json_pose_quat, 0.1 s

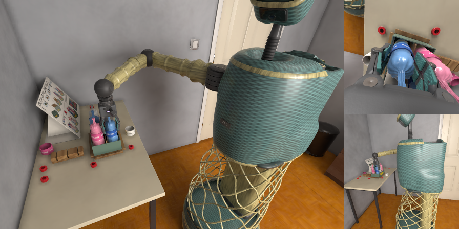R 627 -387 148, 0 0 -100, 100 -9 0, 61. Base. Camera 743 433 737, -44 -72 -54, -87 49 5
{"arm": {"position": [0.627, -0.387, 0.148], "rotation": [0.000, 0.739, 0.674, 0.003], "gripper": 0.061}, "base": [0.000, 0.000, 0.000]}

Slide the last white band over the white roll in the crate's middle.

{"arm": {"position": [0.627, -0.387, 0.162], "rotation": [0.001, 0.739, 0.674, 0.002]}}
